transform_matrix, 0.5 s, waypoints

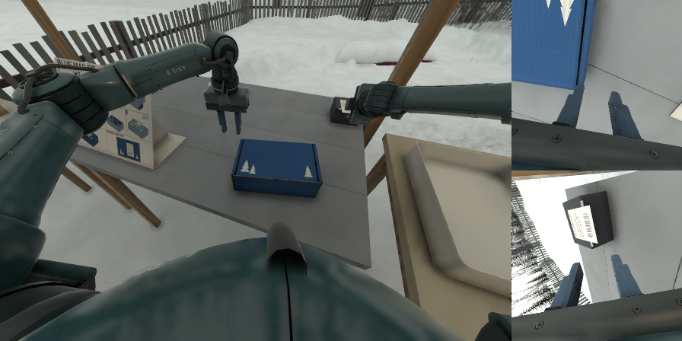R 710 -258 138, 82 -9 -57, -57 4 -82, 40. L 544 143 134, 1 0 -100, 4 100 0, 35. Base. Head 7 49. Camera 107 10 452, 65 8 -75, 13 -99 0
right matrix: -0.098 -0.566 0.819 0.710 -0.995 0.043 -0.089 -0.258 0.015 -0.823 -0.567 0.138; gripper: 0.040
left matrix: -0.999 0.036 0.014 0.544 0.036 0.999 0.002 0.143 -0.014 0.003 -1.000 0.134; gripper: 0.035
base: 0.000 0.000 0.000
head: 0.127 0.854

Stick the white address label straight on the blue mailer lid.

right matrix: -0.109 -0.467 0.878 0.748 -0.994 0.044 -0.100 -0.291 0.008 -0.883 -0.469 0.138
left matrix: -0.999 0.037 0.014 0.544 0.037 0.999 0.001 0.143 -0.014 0.002 -1.000 0.134
head: 0.129 0.854
